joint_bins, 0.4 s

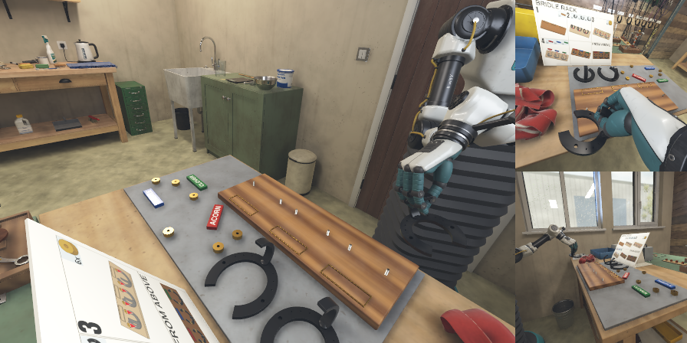R joints 19 5 101 -22 -86 72, 537 -329 158, 37 15 -92, 36 -93 0, 0, tips 15 52 120, 22 55 124, 4 44 123, -12 54 120, -28 45 108. Torso joints 442. Base. Camera 1000 -569 447, -85 -19 -50, -25 97 5

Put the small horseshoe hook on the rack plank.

165 124 61 85 102 208 0 128 128 128 128 128 128 128 128 128 128 128 128 128 128 128 128 128 128 128
